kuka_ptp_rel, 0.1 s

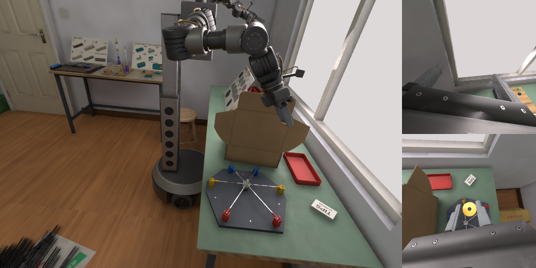R joints 113 107 -103 97 -66 -10 -110, 369 -742 1098, 52 -18 -83, 4 -97 24, 31. L joints -10 113 24 144 -35 -34 -54, 505 348 1340, 93 -17 -33, -25 -95 -21, 110. Torso joints 853. Base. Camera 67 -1347 1395, 3 85 -52, 100 1 7

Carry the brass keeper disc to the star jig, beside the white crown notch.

R: PTP_REL {A1 1.74, A2 2.56, A3 -4.77, A4 -0.78, A5 4.21, A6 0.68, A7 -0.91}
R: GRIP(0.4)
L: PTP_REL {A1 0.05, A2 0.27, A3 0.02, A4 0.26, A5 -0.07, A6 -0.21, A7 0.38}
